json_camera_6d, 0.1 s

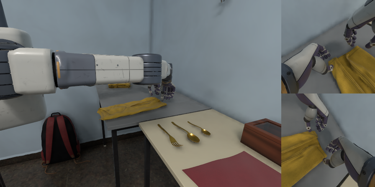R 148 28 908, -9 94 34, 48 -26 84, 31, tips 15 24 124, 21 70 125, 4 70 126, -13 71 122, -28 73 109. L 101 -2 1024, 9 99 13, -93 12 -33, 31, tips 15 -24 124, 21 -70 125, 4 -70 125, -12 -71 122, -28 -73 109. Camera 1142, 0 -95 -31
{"right": {"position": [0.148, 0.028, 0.908], "rotation": [-0.875, -0.238, 0.422, 0.475, -0.256, 0.842], "gripper": 0.031, "thumb": [0.015, 0.024, 0.124], "index": [0.021, 0.070, 0.125], "middle": [0.004, 0.070, 0.126], "ring": [-0.013, 0.071, 0.122], "little": [-0.028, 0.073, 0.109]}, "left": {"position": [0.101, -0.002, 1.024], "rotation": [0.347, 0.091, -0.934, -0.934, 0.125, -0.335], "gripper": 0.031, "thumb": [0.015, -0.024, 0.124], "index": [0.021, -0.070, 0.125], "middle": [0.004, -0.070, 0.125], "ring": [-0.012, -0.071, 0.122], "little": [-0.028, -0.073, 0.109]}}

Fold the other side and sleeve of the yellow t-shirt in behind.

{"right": {"position": [0.150, 0.036, 0.920], "rotation": [-0.870, -0.255, 0.423, 0.479, -0.230, 0.847], "gripper": 0.032, "thumb": [0.015, 0.023, 0.124], "index": [0.021, 0.070, 0.125], "middle": [0.004, 0.070, 0.125], "ring": [-0.013, 0.071, 0.122], "little": [-0.028, 0.073, 0.109]}, "left": {"position": [0.105, 0.005, 1.027], "rotation": [0.366, 0.092, -0.926, -0.928, 0.111, -0.356], "gripper": 0.032, "thumb": [0.015, -0.023, 0.124], "index": [0.021, -0.070, 0.125], "middle": [0.004, -0.070, 0.125], "ring": [-0.012, -0.071, 0.122], "little": [-0.028, -0.073, 0.109]}}
